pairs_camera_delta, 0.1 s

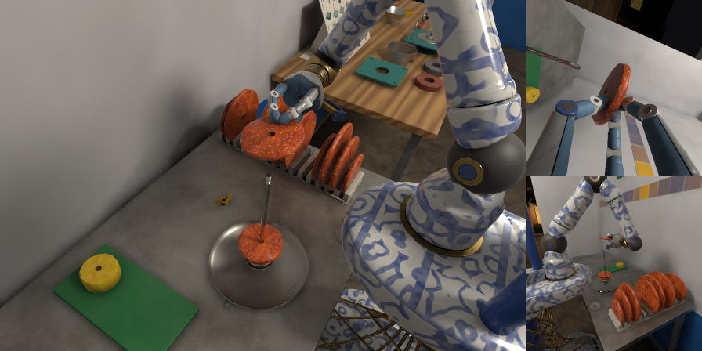R 33 -103 631, -45 63 -64, -9 -74 -67, 4, tips 0 -18 146, 5 4 146, -6 3 146. Base. Camera 767, 7 -70 -71

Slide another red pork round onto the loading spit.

position x=-6 y=+33 z=+7 rotation rx=-2.5 ry=-10.6 rz=+0.3 grip=+8 thumb thumb_x=+0 thumb_y=+20 thumb_z=-10 index index_x=-23 index_y=-14 index_z=-19 middle middle_x=+23 middle_y=-13 middle_z=-18 | base forward=+0 left=+0 turn_left=+0.0
